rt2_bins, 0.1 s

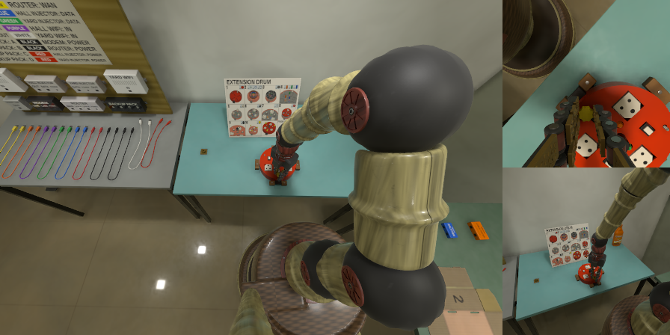R 404 37 62, 0 0 -100, 76 64 0, 19. Base. Camera 38 187 856, 45 -4 -89, -8 -100 0

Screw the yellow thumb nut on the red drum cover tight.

0 128 128 128 128 128 83 237 128 128 128
